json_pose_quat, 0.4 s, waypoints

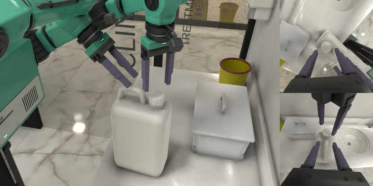R 418 115 347, 71 -8 -69, -11 -99 0, 42. L 495 106 348, -1 0 -100, -75 -66 0, 58. Camera 585 -489 760, -18 78 -60, 97 22 0
{"right": {"position": [0.418, 0.115, 0.347], "rotation": [0.023, 0.919, -0.050, 0.390], "gripper": 0.042}, "left": {"position": [0.495, 0.106, 0.348], "rotation": [0.001, -0.910, 0.415, 0.003], "gripper": 0.058}}

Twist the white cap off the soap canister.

{"right": {"position": [0.419, 0.116, 0.298], "rotation": [0.026, 0.919, -0.054, 0.390]}, "left": {"position": [0.495, 0.106, 0.299], "rotation": [-0.002, -0.863, 0.505, 0.002]}}
